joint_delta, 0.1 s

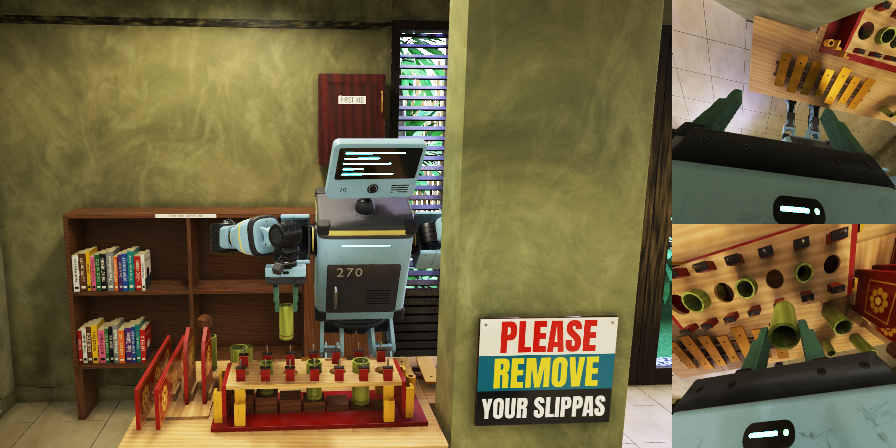R joints 129 45 -90 88 -81 99 -135, 551 -273 1034, -1 0 -100, 0 -100 0, 39. L joints 158 47 -91 95 122 -115 55, 430 266 1234, 0 0 -100, 0 -100 0, 110. Torso joints 402. Base. Camera 2142 -248 1538, -98 7 -17, 7 100 1

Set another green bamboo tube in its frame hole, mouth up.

R481439492396477481453490 L501499501500501500501500 B500500500
